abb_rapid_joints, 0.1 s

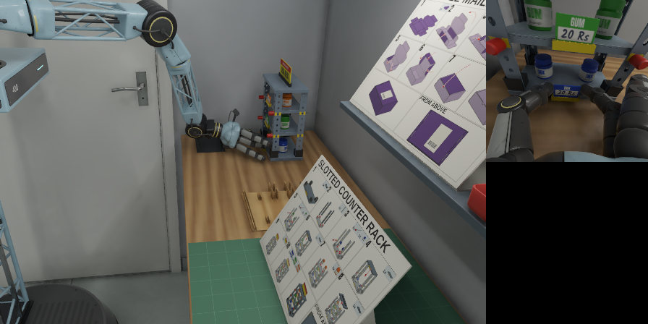R joints -28 89 13 71 37 -65 63, 892 409 838, 96 -5 -27, -3 -100 7, 48, tips 0 -37 176, 30 117 164, 0 34 178, -30 120 161. Torso joints 716. Base. Camera 568 -1069 1509, 15 88 -45, 99 -15 3
MoveAbsJ [-28.4,89.2,12.7,70.8,37.3,-65.1,62.9], vmax, fine, tool0;
g_MoveTo 47.9;
Set_thumb [0.0,-36.7,176.1];
Set_index [30.3,116.5,164.0];
Set_middle [0.0,34.5,178.5];
Set_ring [-30.3,120.2,160.9];
Set_torso [715.6];
Set_base [0.0,0.0,0.0];

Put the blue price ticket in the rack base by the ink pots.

MoveAbsJ [-28.5,89.4,12.6,70.6,37.1,-65.0,62.9], vmax, fine, tool0;
g_MoveTo 44.9;
Set_thumb [0.0,-35.9,176.0];
Set_index [30.3,121.8,158.7];
Set_middle [0.0,31.9,178.1];
Set_ring [-30.3,120.2,161.0];
Set_base [-0.2,0.0,0.0];
